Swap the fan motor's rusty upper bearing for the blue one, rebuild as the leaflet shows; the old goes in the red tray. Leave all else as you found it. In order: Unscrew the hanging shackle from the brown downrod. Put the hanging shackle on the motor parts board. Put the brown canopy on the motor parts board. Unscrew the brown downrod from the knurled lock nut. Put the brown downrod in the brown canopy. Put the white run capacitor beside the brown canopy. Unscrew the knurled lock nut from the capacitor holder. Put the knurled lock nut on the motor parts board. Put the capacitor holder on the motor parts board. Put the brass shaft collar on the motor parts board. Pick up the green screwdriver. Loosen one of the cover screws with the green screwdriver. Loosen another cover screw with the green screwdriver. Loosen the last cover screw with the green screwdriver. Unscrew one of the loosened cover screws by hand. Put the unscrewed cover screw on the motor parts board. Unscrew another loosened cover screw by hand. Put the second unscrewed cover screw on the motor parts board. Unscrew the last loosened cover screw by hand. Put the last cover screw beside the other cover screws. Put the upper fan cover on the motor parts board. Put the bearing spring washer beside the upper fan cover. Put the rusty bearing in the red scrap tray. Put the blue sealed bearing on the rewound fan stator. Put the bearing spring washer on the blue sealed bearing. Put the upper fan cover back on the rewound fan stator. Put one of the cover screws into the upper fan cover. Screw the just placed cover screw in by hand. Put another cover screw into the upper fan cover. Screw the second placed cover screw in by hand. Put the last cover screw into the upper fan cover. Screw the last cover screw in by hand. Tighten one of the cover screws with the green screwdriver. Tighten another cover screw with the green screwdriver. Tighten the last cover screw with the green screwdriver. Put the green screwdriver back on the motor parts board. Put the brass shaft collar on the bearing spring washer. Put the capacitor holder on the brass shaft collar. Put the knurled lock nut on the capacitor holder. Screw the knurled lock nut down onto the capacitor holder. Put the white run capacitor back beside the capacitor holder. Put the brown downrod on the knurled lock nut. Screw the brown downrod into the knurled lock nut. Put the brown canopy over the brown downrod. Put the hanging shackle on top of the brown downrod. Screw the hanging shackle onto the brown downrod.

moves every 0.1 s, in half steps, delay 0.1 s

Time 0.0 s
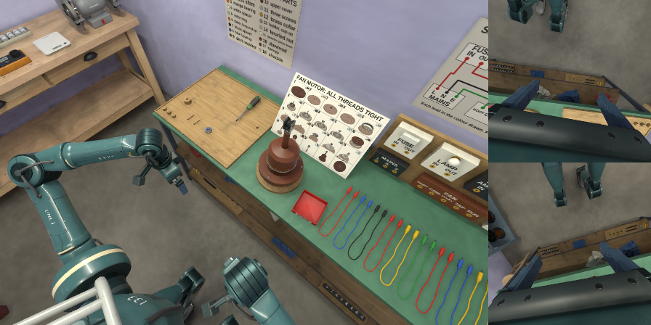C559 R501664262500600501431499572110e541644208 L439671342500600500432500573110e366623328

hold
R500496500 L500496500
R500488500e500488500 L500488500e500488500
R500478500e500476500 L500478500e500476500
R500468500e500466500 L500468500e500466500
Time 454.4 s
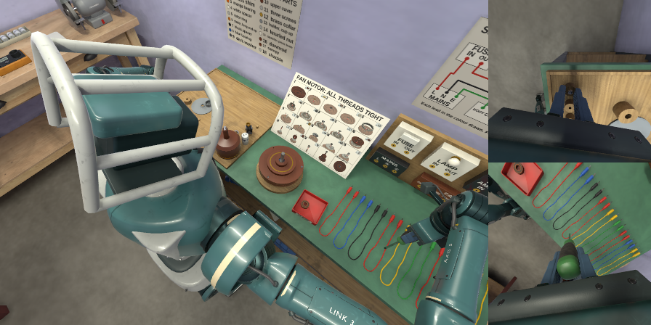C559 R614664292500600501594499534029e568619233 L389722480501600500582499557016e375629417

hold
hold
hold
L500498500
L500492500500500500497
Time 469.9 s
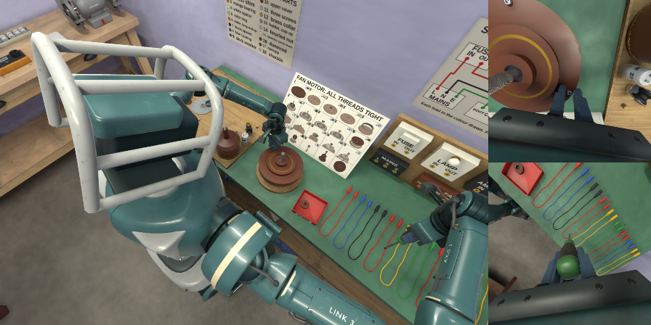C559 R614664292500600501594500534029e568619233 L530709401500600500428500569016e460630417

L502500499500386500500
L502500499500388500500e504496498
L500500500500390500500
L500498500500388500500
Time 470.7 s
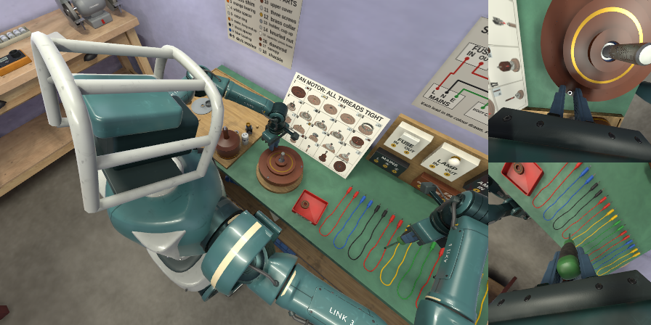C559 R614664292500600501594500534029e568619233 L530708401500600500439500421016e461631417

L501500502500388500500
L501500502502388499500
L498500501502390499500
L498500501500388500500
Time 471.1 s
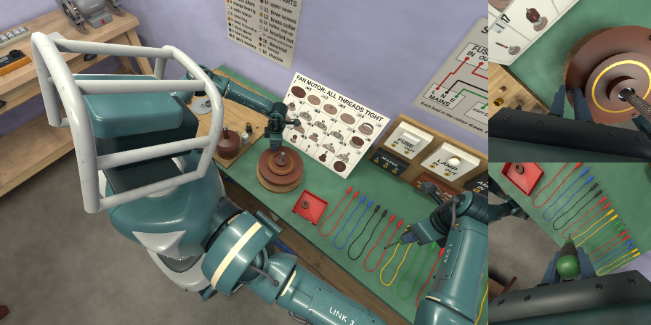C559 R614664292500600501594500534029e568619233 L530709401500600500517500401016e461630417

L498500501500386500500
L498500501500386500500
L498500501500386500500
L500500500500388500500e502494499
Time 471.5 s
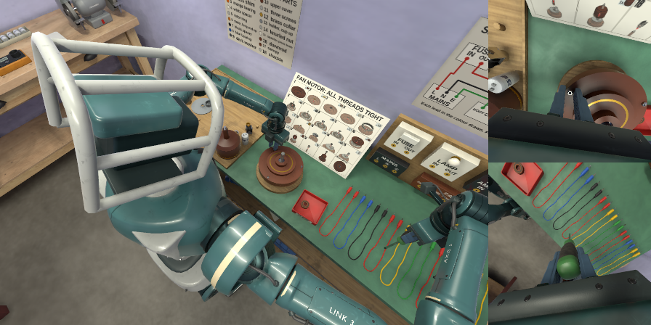C559 R614664292500600501594499534029e568619233 L530708401500600500585500447016e460630417

L500500500500388500500
L500500500500388500500
L497500499500386500500
L497500499500388500500
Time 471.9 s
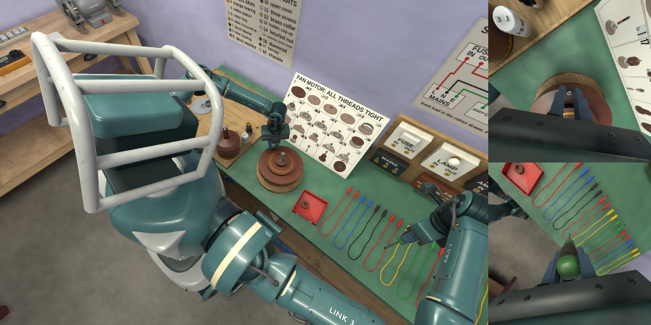C559 R614664292500600501594499534029e568619233 L530709401500600500596500527016e461629417

L499500498500404500490
L500500500500480500500
L500500500500564500500
L500500500500604500500
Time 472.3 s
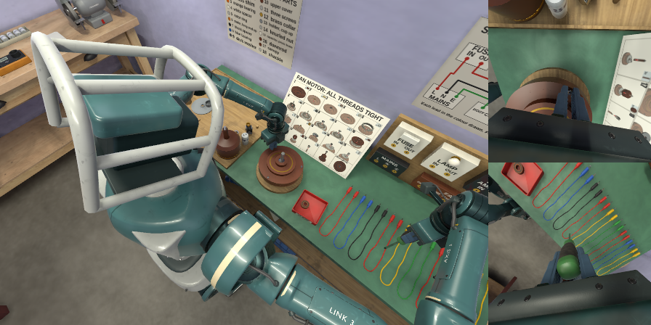C559 R614664292500600501594500534029e568619233 L530709401500600500590500543008e460630417

L500500500500612500500e500498500
L500500500500612500497
L500500500500612500500
L500500500500614500500
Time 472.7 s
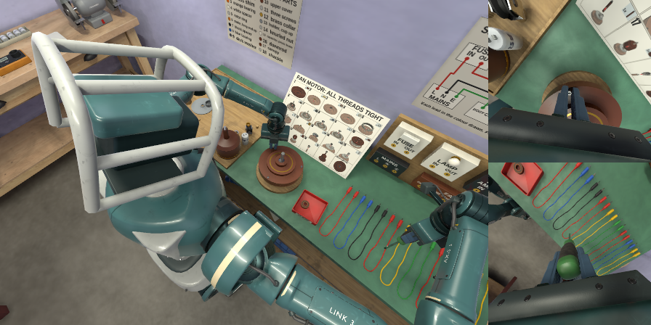C559 R614664292500600501594500534029e568619233 L530709401500600500593500463008e461630417

L500500500500614500500
L500500500501612502500
L500500500500614500500
L500500500500614500500
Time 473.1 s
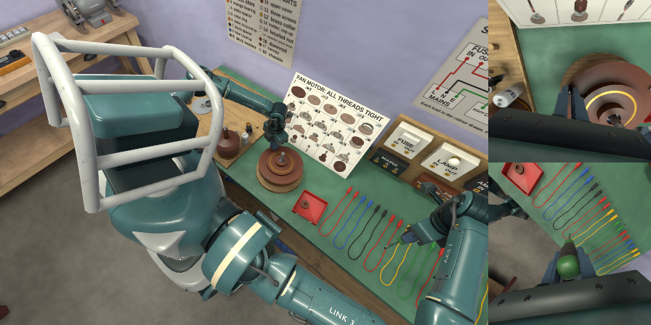C559 R614664292500600501594500534029e568619233 L530709401500600500524500403008e461630417

L500500500500612500500e502494499
L500500500500612500500
L500500500500612500500
L498500501500612500500
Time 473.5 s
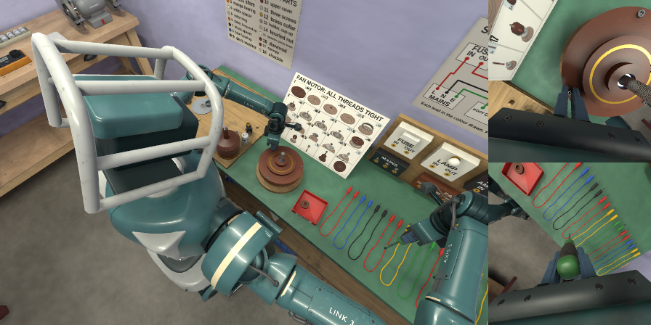C559 R614664292500600501594500534029e568619233 L530709401500600500453500412008e461630417

L498500501500612500500
L498500501500614500500
L498500501500612500500
L498500501500612500500
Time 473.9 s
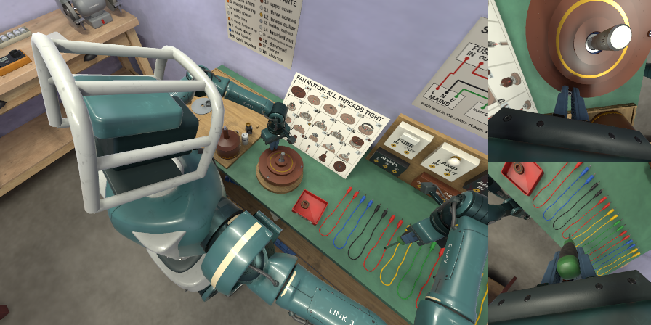C559 R614664292500600501594499534029e568619233 L530709401500600500403500476008e461631417

L498500501500610500500
L498500501500612500500
L498500501500612500500
L498500501500612500500e498494501
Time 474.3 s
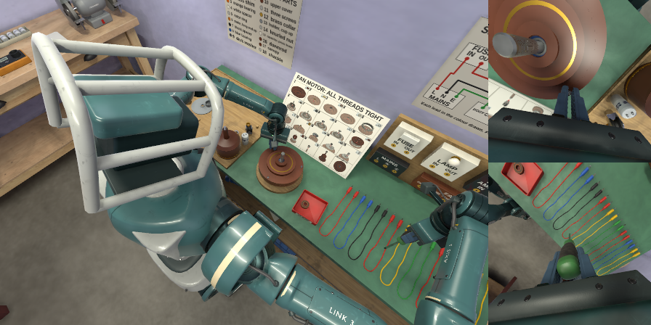C559 R614664292500600501594499534029e568619233 L530709401500600500423500564008e460631417

L499500503500614500500
L499498503500612500500
L501498502500604500500
L500498500500566500500
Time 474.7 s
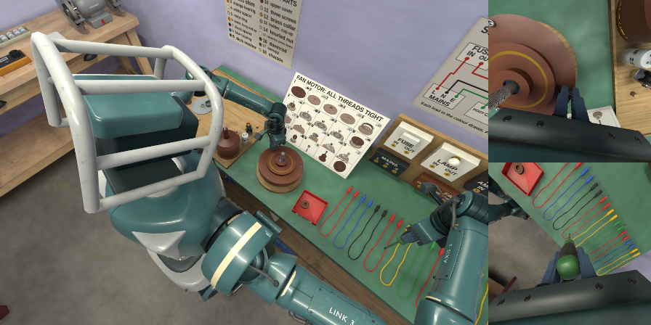C559 R614664292500600501594500534029e568619233 L530709401500600500490500599008e460631417

L500498500500526500500
hold
hold
hold
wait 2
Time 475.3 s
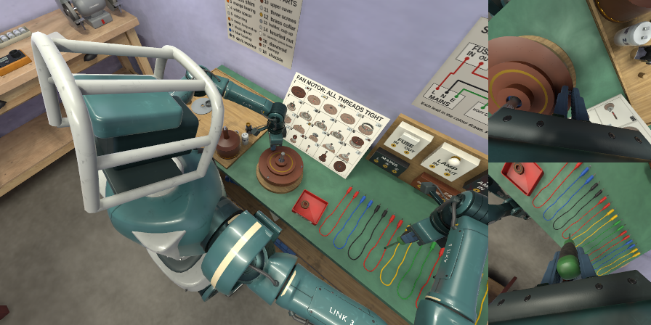C559 R614664292500600501594500534029e568619233 L530709401500600500494500600008e460631417

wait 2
L499496498500452500509
L501496497500406500500
L501498497500390500500
L500500500500390500500e500496500
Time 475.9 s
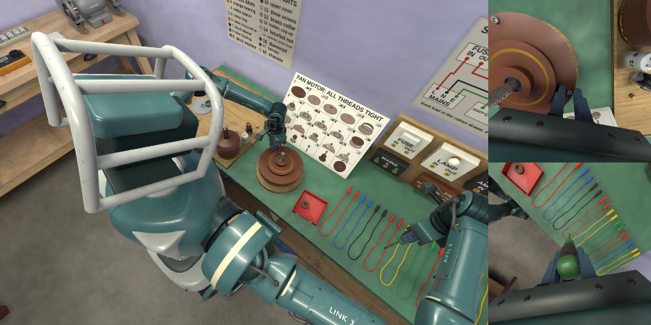C559 R614664292500600501594499534029e568619233 L530708401500600500444500583017e460631417

L500502500500386500500
L502500499500386500500
L502502499500386500500
L503500501500386500500
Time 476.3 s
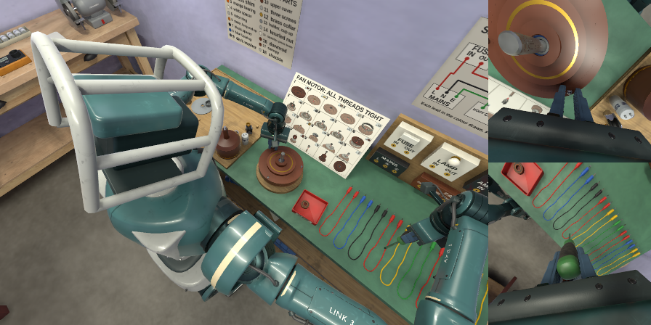C559 R614664292500600501594499534029e568619233 L530708401500600500400500503017e461630417

L500500500500388500500
L500500500500388500500e500494500
L501500502500388500500
L501498502500386500500
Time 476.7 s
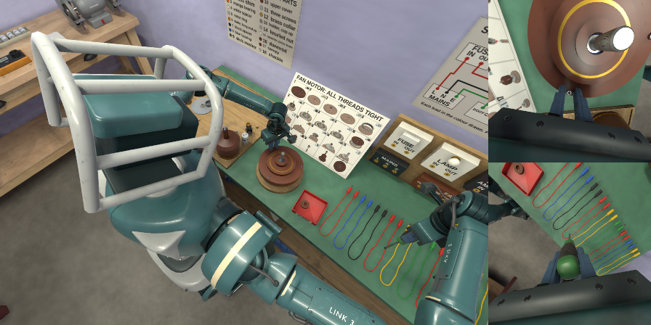C559 R614664292500600501594500534029e568619233 L530708401500600500431500428017e461630417

L500500500500388500500
L501502502500388500500
L501500502500388500500
L498500501500386500500
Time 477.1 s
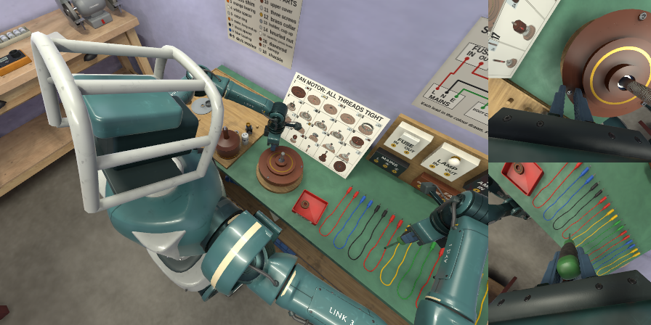C559 R614664292500600501594500534029e568619233 L530708401500600500496500400017e461630417

L498500501500386500500e498490501
L498500501500388500500
L499500503500388500500
L498500501500386500500
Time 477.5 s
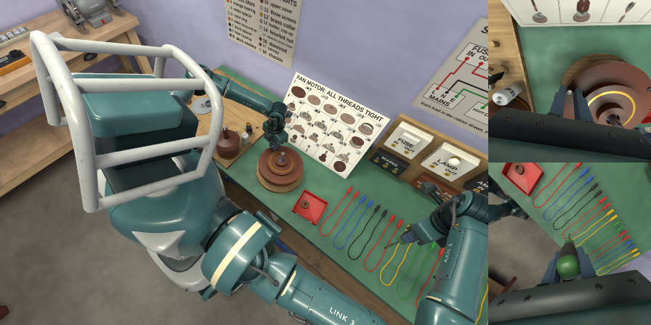C559 R614664292500600501594499534029e568619233 L530708401500600500571500430017e461629417

L500500500500386500500
L500500500501388502500
L497500499501388502500
L497500499500388500500
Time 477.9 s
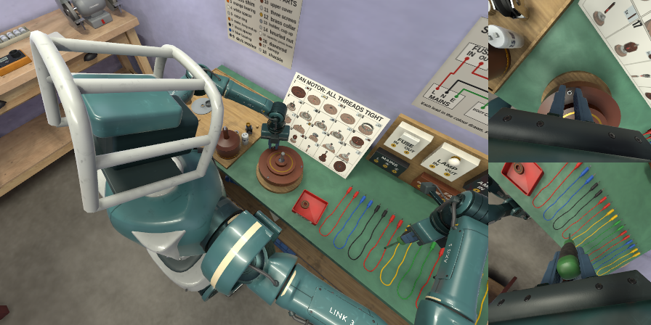C559 R614664292500600501594500534029e568619233 L530708401500600500600500507017e461629417

L498500501500388500500
L499500498500402500490e500494500
L499500498500480500500
L500498500500564500500
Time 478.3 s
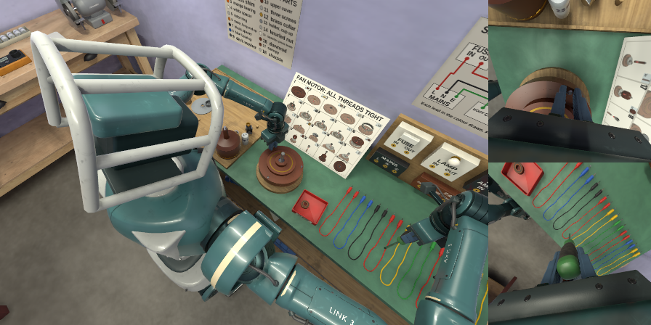C559 R614664292500600501594500534029e568619233 L530708401500600500581500559008e461629417

L500500500498606501497
L500500500500614500500
L500500500500614500500
L500500500500614500500
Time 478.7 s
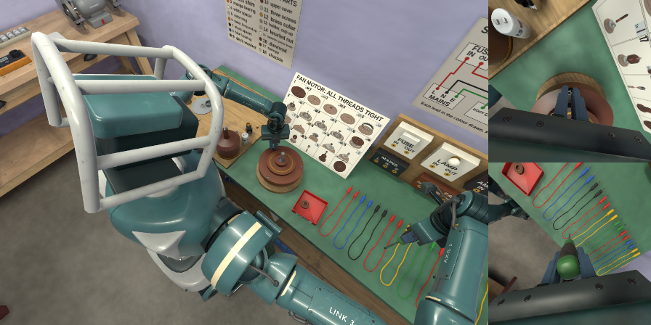C559 R614664292500600501594500534029e568619233 L530708401500600500596500472008e461629417

L500498500500614500500
L500498500500612500500
L499498498500612500500
L499498498500612500500
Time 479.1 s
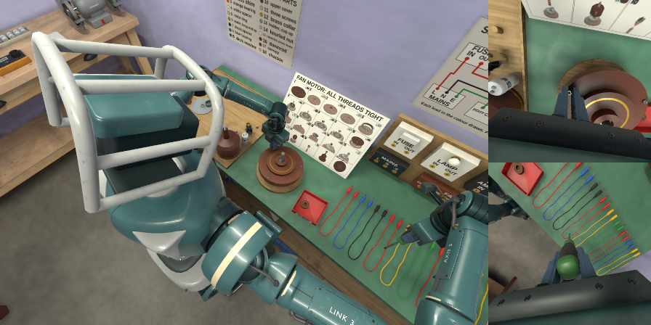C559 R614664292500600501594500534029e568619233 L530708401500600500553500415008e461630417

L499498498500612500500e502494499
L499498498500614500500
L499498498500612500500
L499498498500614500500
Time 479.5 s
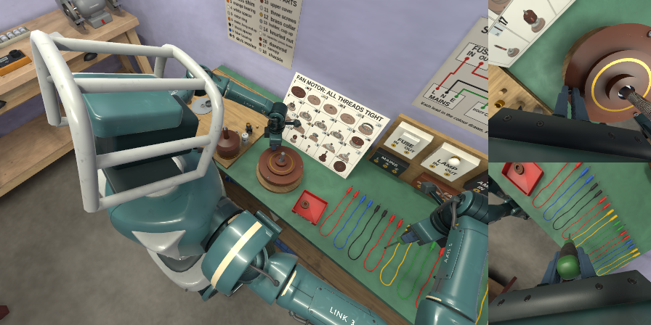C559 R614664292500600501594500534029e568619233 L530708401500600500463500407008e461630417

L499498498500612500500
L499498498500612500500
L500498500500614500500
L498498501500612500500
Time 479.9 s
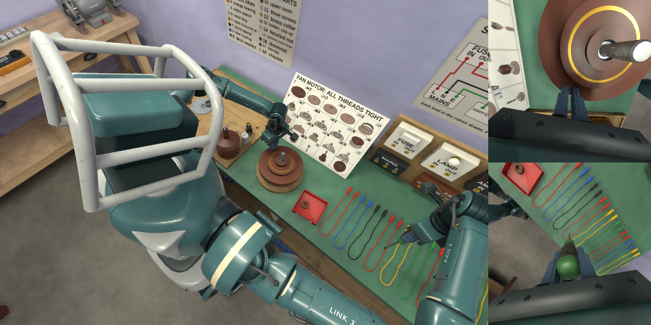C559 R614664292500600501594500534029e568619233 L530709401500600500410500457008e461630417

L498498501500610500500
L500498500500610500500
L500498500500614500500
L500498500500612500500
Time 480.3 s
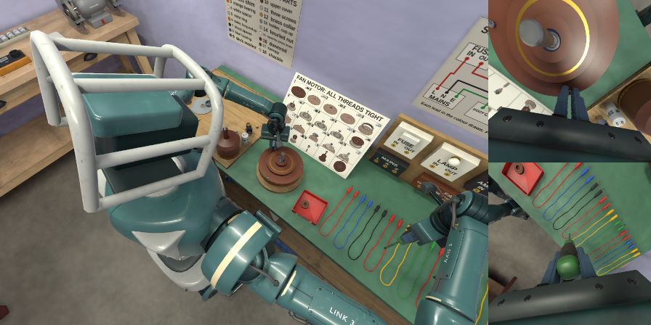C559 R614664292500600501594499534029e568619233 L530709401500600500411500546008e460631417

L500498500500612500500
L500498500500614500500e498492501
L500498500500612500500
L500498500500598500509
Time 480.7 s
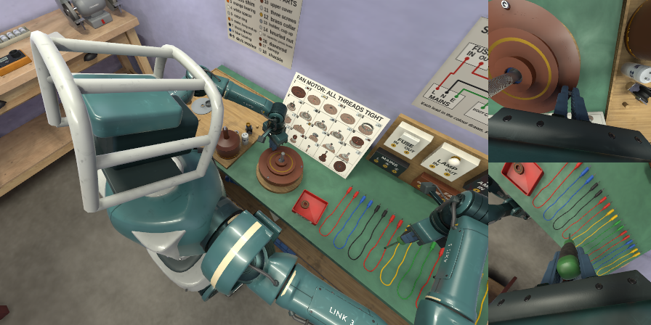C559 R614664292500600501594500534029e568619233 L530709401499600500474500596008e460630417

L500498500499520498500
L499500498500436500500
L499502498500396500500
L502500499500386500500
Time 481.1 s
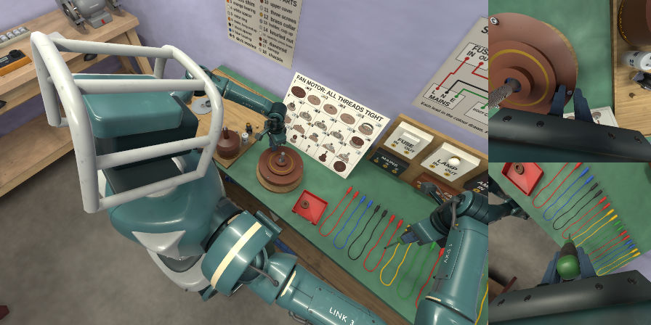C559 R614664292500600501594499534029e568619233 L530708400500600500444500583017e460630417

L500500500500386500500
L500500500500386500500e502494499
L500500500500388500500
L503500501500386500500
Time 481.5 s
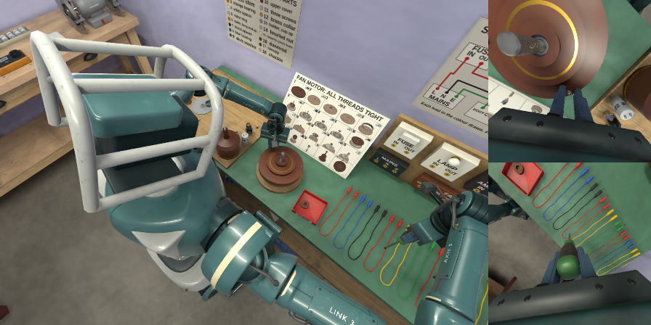C559 R614664292500600501594499534029e568619233 L530708401500600500400500503017e461630417

L503502501500388500500
L503500501500388500500
L500500500500386500500
L500500500500386500500
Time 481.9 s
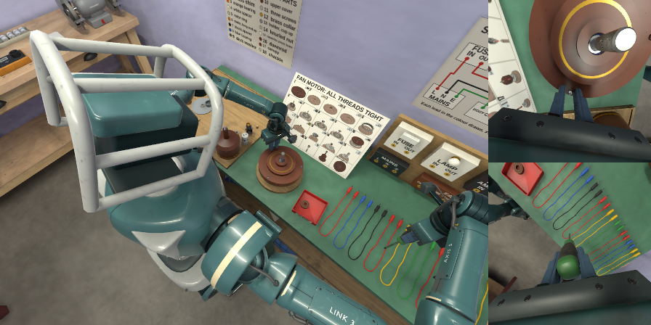C559 R614664292500600501594500534029e568619233 L530708401500600500423500436017e461630417

L501500502500386500500e500494500
L499500503500388500500
L499498503500390500500
L498500501500388500500
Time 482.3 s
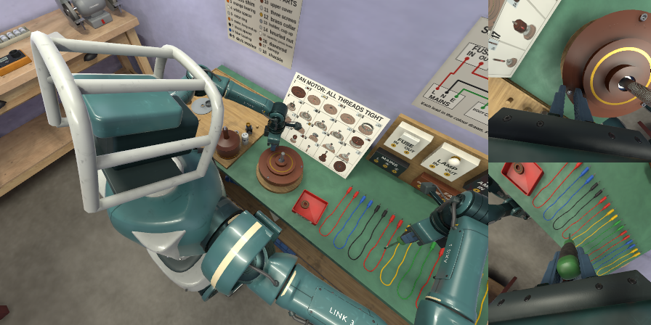C559 R614664292500600501594500534029e568619233 L530708401500600500506500400017e461630417

L500500500500386500500
L500500500500386500500
L498500501500386500500
L498500501500390500500e500492500
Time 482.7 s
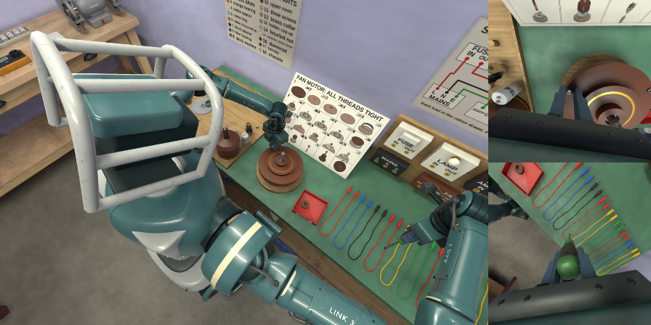C559 R614664292500600501594499534029e568619233 L530708401500600500572500431017e460630417

L498500501500388500500
L498500501500388500500
L497502499500388500500
L500500500500388500500
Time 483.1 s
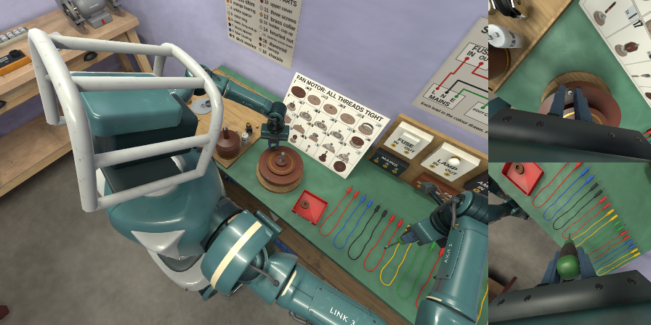C559 R614664292500600501594500534029e568618233 L530708401501600500600499506017e460629417

L499500498500388500500
L499500498498394501500e502492499
L498500501498434501500
L500498500500476500500
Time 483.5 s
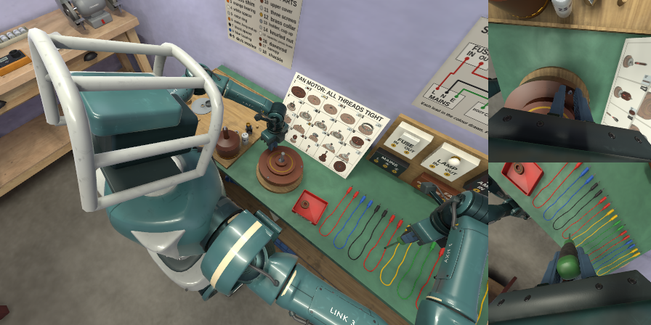C559 R614664292500600501594499534029e568618233 L530708401500600500572500569017e461628417

hold
L500500500
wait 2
L500502500
hold
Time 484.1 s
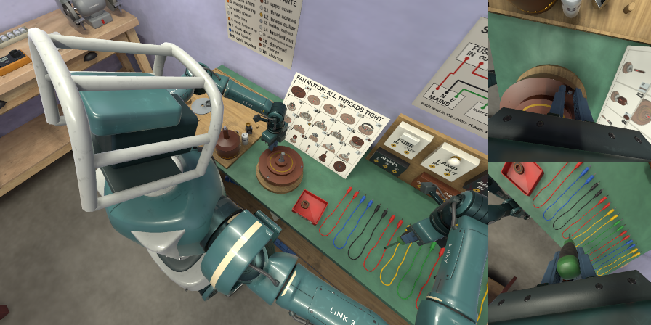C559 R614664292500600501594500534029e568618233 L530708401500600500571500570017e461628417

hold
hold
L500500500500546500490
L501500502500592500500
L501500502500612500500
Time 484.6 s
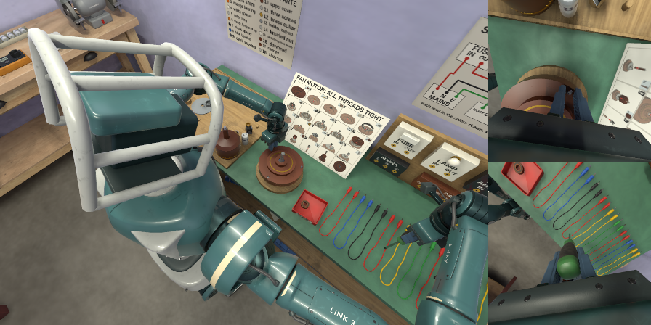C559 R614664292500600501594500534029e568618233 L530709401500600500590500543008e461629417

L500500500500612500497
L500500500500612500500
L500500500502614499500
L500500500502612499500
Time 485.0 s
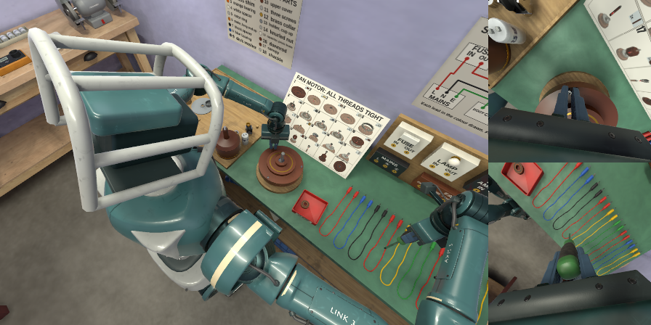C559 R614664292500600501594500534029e568618233 L530709401500600499596500472008e461629417

L500500500500612500500
L500500500501612502500
L500500500500614500500
L500500500500612500500
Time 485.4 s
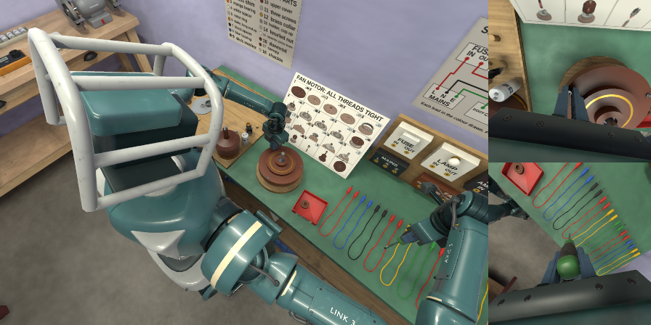C559 R614664292500600501594500534029e568618233 L530709401500600500544500410008e461630417

L500500500500612500500e502494499
L500500500500612500500
L500500500500612500500
L500500500500614500500
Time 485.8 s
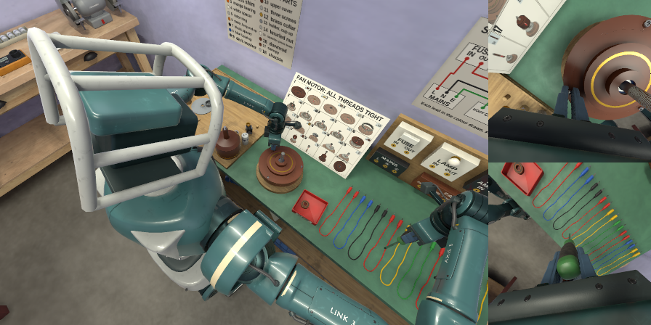C559 R614664292500600501594499534029e568618233 L530709401500600500453500412008e461629417

L500500500500612500500
L500500500500612500500
L498500501500612500500
L498500501500612500500
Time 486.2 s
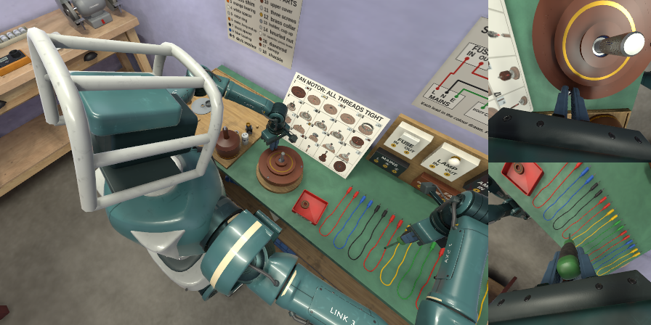C559 R614664292500600501594500534029e568618233 L530709401500600500403500476008e461630417

L498500501500612500500
L500500500500612500500
L500500500500612500500
L500500500500612500500
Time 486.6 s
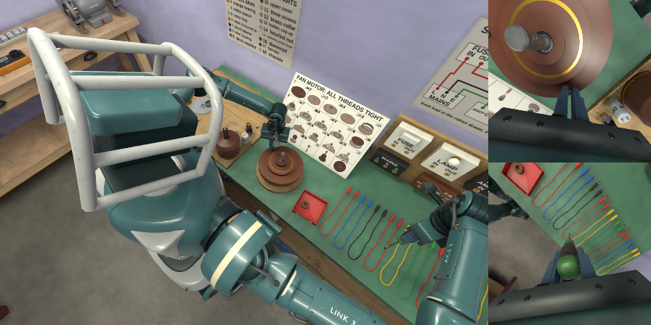C559 R614664292500600501594499534029e568618233 L530709401500600500416500555008e461630417

L498500501500614500500
L498500501499612498500e501494502
L500500500500596500509
L500500500500522500500
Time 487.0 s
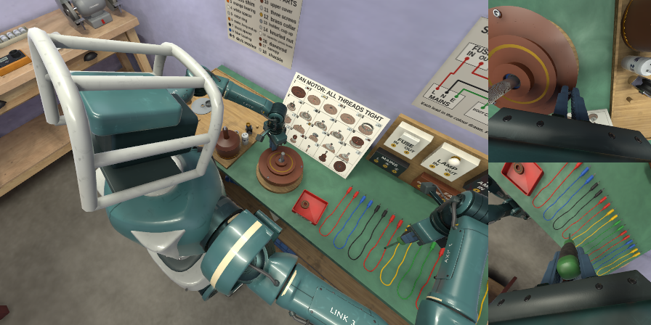C559 R614664292500600501594499534029e568618233 L530709401500600500473500596008e461630417

L500500500500438500500
L500500500500396500500
L501500497500386500500
L502500499500386500500
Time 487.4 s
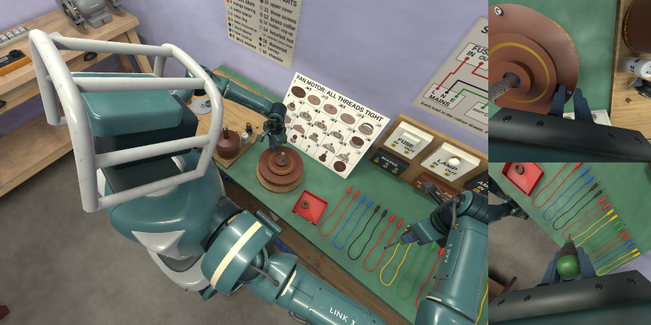C559 R614664292500600501594499534029e568618233 L530709401500600500435500576017e461630417

L502500499500388500500
L500500500500386500500
L500500500500386500500
L501500502500388500500e502496499
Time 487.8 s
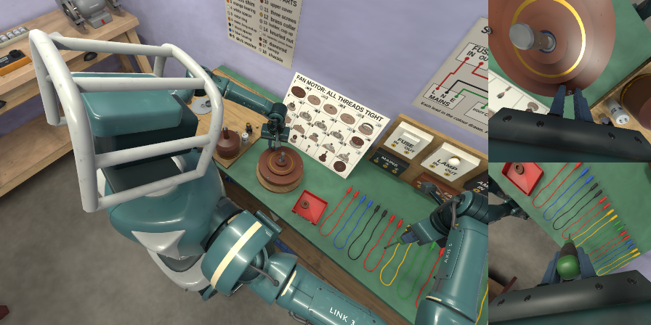C559 R614664292500600501594499534029e568618233 L530709401500600500400500493017e461630417

L503500501500386500500
L503500501500388500500
L500500500500388500500
L501500502500388500500
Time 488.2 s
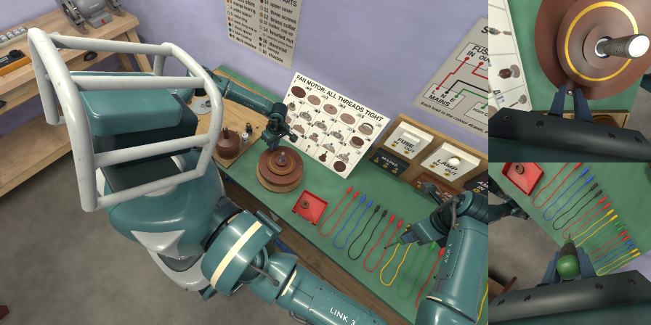C559 R614664292500600501594500534029e568618233 L530709401500600500431500428017e461630417

L501500502500388500500
L500500500500386500500e500492500
L498500501500388500500
L498500501500388500500
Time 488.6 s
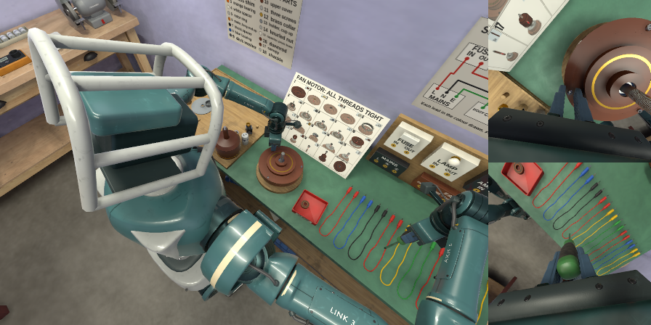C559 R614664292500600501594499534029e568618233 L530709401500600500518500402017e461629417

L498500501500388500500
L498500501500388500500
L498500501501386502500
L498500501501390502500
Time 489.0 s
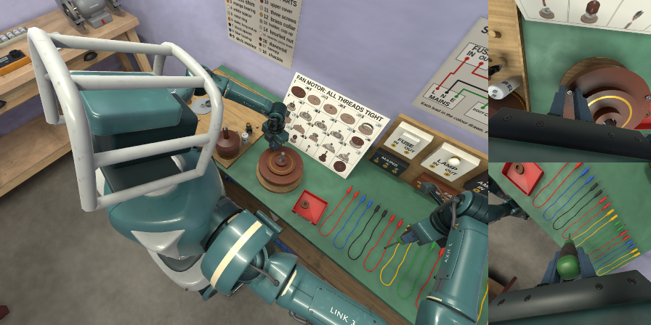C559 R614664292500600501594500534029e568618233 L530709401500600500579500438017e461629417

L500500500500388500500
L500500500500388500500e500494500
L498500501500388500500
L500498500500388500500
